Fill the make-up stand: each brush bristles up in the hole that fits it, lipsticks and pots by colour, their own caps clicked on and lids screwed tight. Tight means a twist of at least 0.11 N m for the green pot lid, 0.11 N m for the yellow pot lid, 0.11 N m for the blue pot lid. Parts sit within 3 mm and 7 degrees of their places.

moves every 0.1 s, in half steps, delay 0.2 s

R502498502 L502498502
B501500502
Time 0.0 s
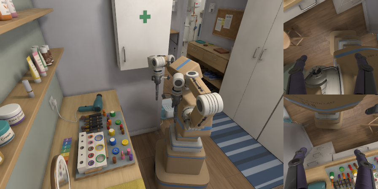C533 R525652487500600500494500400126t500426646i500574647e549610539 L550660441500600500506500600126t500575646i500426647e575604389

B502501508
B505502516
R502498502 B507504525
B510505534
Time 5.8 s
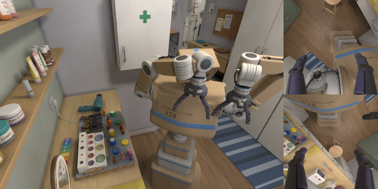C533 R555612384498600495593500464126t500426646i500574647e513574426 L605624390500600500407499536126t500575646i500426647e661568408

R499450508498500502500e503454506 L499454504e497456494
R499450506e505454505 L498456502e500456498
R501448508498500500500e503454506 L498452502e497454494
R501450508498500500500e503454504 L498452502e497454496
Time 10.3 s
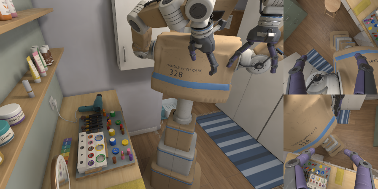C533 R556557383535583544541528413076t500450646i500543647e498522413 L605561390500600500407500536126t500575646i500426647e661502403

R481540495563556502500t500508500i500488500
R481544495559556502500t500511500i500494500
R477554496556558505500t500512500i500495500
R473568494552562510500t500512500
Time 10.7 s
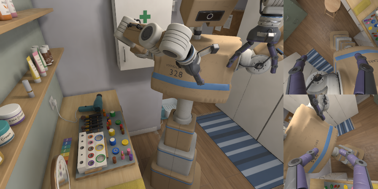C533 R553564381558559557507566425053t500460646i500529647e485533407 L605561390500600500407500536126t500575646i500426647e661502403

R467588495543568513500t500503499i500492498
R465602498527572516500t500512496i500479492
R464610502507570519500t500505499i500494499e408510558
R464612502491566522500t500513497i500488496e424504557
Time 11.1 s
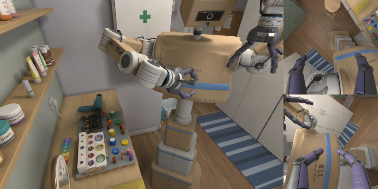C533 R549578379578543545476588458034t500472646i500523647e467542410 L605561390500600500407500536126t500575646i500426647e661502403

R466612504480562524500t500497502i500512504e440502553
R466614504472558525500t500496502e453506544
R464614506466554526500e466520530
R461614507464550528500e467550520
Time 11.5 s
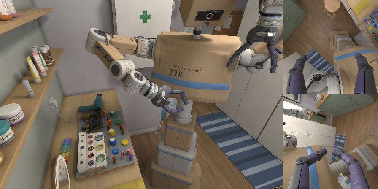C533 R542602378584554504448582476013t500482644i500511643e450544421 L605560390500600500407500536126t500575646i500426647e661502403

R457610509464544530500e473572509
R453610510465542534500e478600504
R449610512468538538500
R445604513472534539500
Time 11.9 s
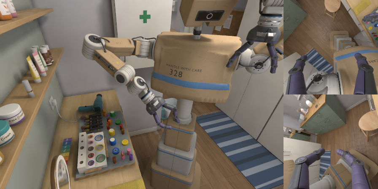C533 R533627378567564463427565481030t500476646i500523647e443553426 L605560390500600500407500536126t500575646i500426647e661502403

R440600516480532540500e496626525
R432600519489530542500e502622534
R425590523501524542500
R423582525511520541500
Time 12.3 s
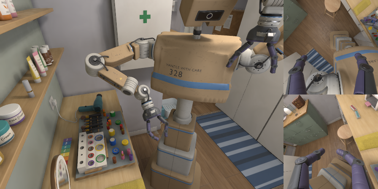C533 R521649380537569437409540491030t500476646i500523647e441577429 L605560390500600500407500536126t500575646i500426647e661502403

R433562521518514534500
R444544517522510525500
R446534515524508520500
R442534518530506519500
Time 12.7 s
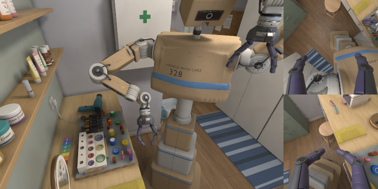C533 R507665384510577437401516504030t500476646i500523647e443587429 L604560390500600500407500536126t500575646i500426647e661501403

R421538525548502518500
R408540529566498518500
R410538531570490507500
R429534526562484496500
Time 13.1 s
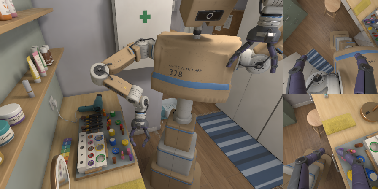C533 R495673388497588452400501509030t500476646i500523647e446584424 L605561390500600500407500536126t500575646i500426647e661501403

R456536517541484489500
R479540510521488490500
R495544507509494494500
R501540504
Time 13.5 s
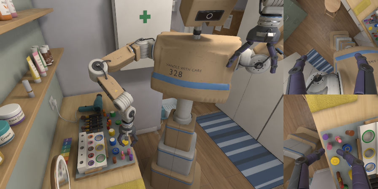C533 R478683395497600496400497498030t500476646i500523647e446580424 L604560390500600500407500536126t500575646i500426647e661501403

R502524502
hold
hold
hold
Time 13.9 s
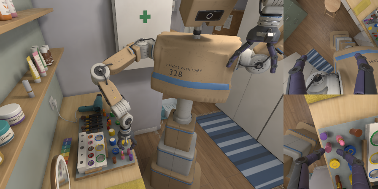C533 R477691396500600501400500495030t500476646i500523647e447585423 L605560390500600500407500536126t500575646i500426647e661502403

hold
hold
R500496502
R502494502
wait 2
R501498504
